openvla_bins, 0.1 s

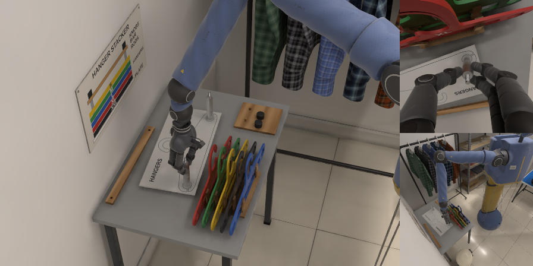R -52 112 2165, 3 71 70, -60 58 -55, 11, tips 0 -19 176, 15 18 177, -15 10 177. Base. Camera 2504, -3 -71 -71

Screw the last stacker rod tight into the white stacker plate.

128 128 128 130 155 154 0 128 128 128 128 128 128 128 128 128 128 128 128
